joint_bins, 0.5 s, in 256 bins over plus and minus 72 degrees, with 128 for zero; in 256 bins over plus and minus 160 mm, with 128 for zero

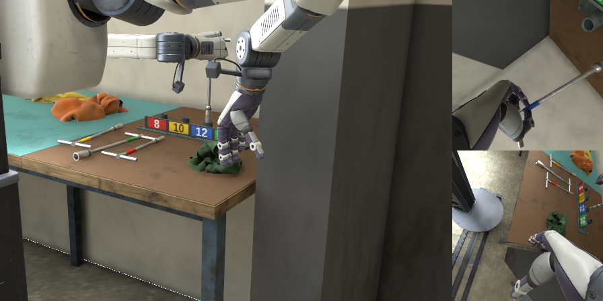R joints -15 102 -16 138 78 -47 -18, 287 -327 102, -13 -37 -92, 35 85 -39, 96, tips 15 -12 123, 21 106 124, 4 106 125, -13 107 122, -28 104 102. L joints 64 13 -82 92 -21 -72 -1, 685 -7 255, 84 54 -7, -54 84 0, 0, tips 17 -36 105, 19 -54 108, 6 -45 62, -10 -43 56, -22 -42 51. Torso joints 724. Camera -650 -815 439, 83 47 -29, 50 -87 3

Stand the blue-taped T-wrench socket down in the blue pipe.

128 128 128 128 128 128 128 255 128 128 128 128 128 128 128 128 128 128 128 128 128 128 128 126 128 128 127 125 129 131 0 128 128 128 128 128 128 128 128 128 128 128 128 128 128 128 128
